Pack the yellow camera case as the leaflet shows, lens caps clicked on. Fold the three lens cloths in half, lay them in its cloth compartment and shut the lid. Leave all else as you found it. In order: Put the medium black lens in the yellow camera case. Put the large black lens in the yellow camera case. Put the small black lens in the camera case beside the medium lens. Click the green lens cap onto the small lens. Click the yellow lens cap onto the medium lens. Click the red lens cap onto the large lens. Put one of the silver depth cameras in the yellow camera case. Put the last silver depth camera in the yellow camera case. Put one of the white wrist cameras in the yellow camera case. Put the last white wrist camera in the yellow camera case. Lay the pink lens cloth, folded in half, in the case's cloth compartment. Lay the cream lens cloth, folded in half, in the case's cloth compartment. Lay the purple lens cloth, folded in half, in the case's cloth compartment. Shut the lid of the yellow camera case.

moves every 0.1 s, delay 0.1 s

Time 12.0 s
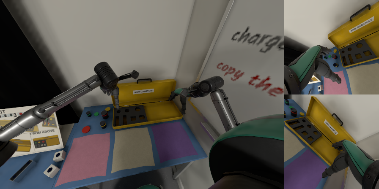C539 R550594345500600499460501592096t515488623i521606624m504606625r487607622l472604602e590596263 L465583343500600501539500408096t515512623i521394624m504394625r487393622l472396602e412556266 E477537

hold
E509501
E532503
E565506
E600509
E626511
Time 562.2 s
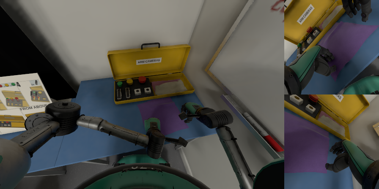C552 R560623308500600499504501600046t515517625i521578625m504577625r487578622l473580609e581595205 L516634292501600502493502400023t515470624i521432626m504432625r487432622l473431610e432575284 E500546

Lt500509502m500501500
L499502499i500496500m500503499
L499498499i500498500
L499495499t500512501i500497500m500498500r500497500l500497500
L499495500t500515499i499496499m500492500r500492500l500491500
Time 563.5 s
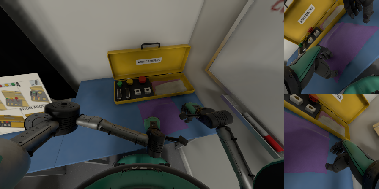C552 R560623308500600499504501600046t515517625i521578625m504577625r487578622l473580609e581595205 L516632292500600501494501400053t515487624i521419625m504419625r487419622l473417609e432575284 E500546

L499500501500499501500
L499502500
L500504500500500500500
L500505500
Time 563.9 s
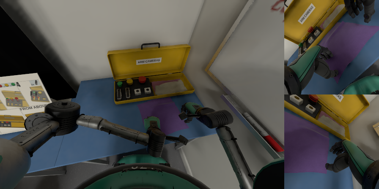C552 R560623308500600499504501600046t515517625i521578625m504577625r487578622l473580609e581595205 L516632292499600501495501400053t515487624i521419625m504419625r487419622l473417609e432575284 E500546

L500504500
L500504500
L500505500
L499507500
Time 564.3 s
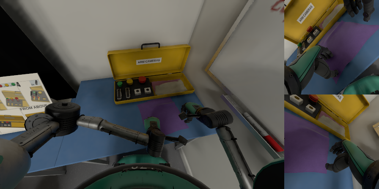C552 R560623308500600499504501600046t515517625i521578625m504577625r487578622l473580609e581595205 L516634292500600501494501400053t514487624i521419625m504419625r487419622l473417609e432576284 E500546

L499508500
Lt502500500
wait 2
L499509499
Lt502497501i501503500m500503500r500503500l500504500
Lt502494501i500505500m500505500r500505500l500506500
Lt501495501r500505500l500506500
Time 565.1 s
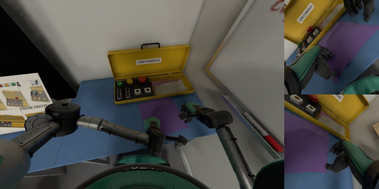C552 R560623308500600499504501600046t515517625i521578625m504577625r487578622l473580609e581595205 L516634293500600500494500400053t514488624i521420625m504420625r487420622l473419609e432576284 E500546

Li500505500m500505500r500505500l500506500
Lm500505500r500505500l500506500
Lt502495500m500505500r500505500l500506500
Lt502499500i500505500m500505500r500505500l500505500
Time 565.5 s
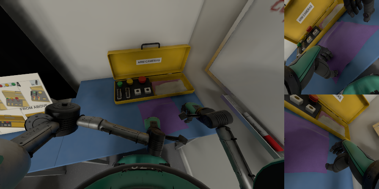C552 R560623308500600499504501600046t515517625i521578625m504577625r487578622l473580609e581595205 L516634293500600500494500400049t513487624i521421626m504427625r487427622l473427609e432576284 E500546

Lm500505500r500505500l500505500
Li500501500m500505500r500505500l500505500
Lt502499500m500505500r500505500l500505500
Lm500505500r500505500l500504500
